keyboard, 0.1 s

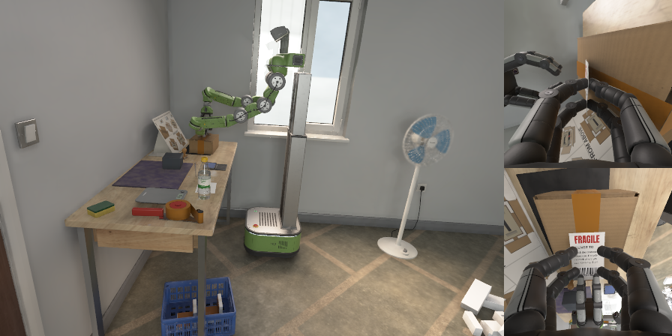R -329 469 2302, -1 97 -25, 100 -1 -8, 27, tips 18 -22 146, 18 21 147, -18 22 147, -18 -22 147. L -337 504 2214, 7 44 89, -3 90 -44, 0, tips 19 5 146, 18 -6 146, -18 -7 146, -18 4 146. Base. Camera 657, 2 33 95, 100 -6 0

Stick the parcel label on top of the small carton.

R> f10 s6 L> f3 w1 k3
